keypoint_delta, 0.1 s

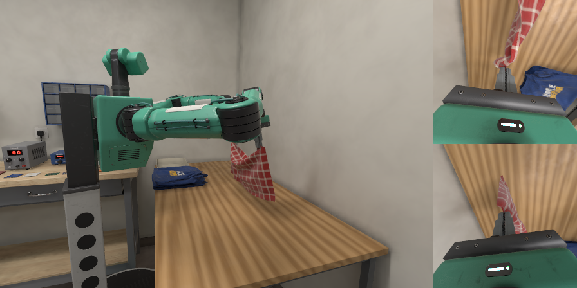R 187 135 877, 18 98 6, -94 19 -28, 3. L 86 134 1237, 19 98 6, -94 20 -28, 2. Base. Camera 477, 0 15 99, 100 -1 0

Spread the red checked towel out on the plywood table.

R501500500495501500503500502 L499500500504499502495501499 B500500500
